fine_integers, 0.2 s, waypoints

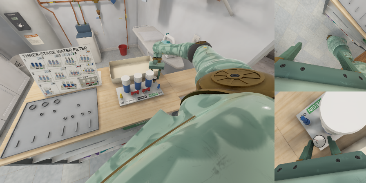R 393 -520 63, -26 32 -91, 76 65 1, 44. L 317 466 334, 0 0 -100, 0 -100 0, 110. Base. Head -43 52. Camera 98 -51 576, 44 -42 -79, -69 -73 0
39280,-52016,6336,-11471,-24989,-2551,4417,31744,46601,33386,31416,9,-3,11000,0,0,0,-7565,9142

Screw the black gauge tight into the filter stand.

39274,-52226,6613,-11470,-24981,-2549,417,31765,46641,33382,31414,13,3,11000,-22,-40,3,-7551,9143
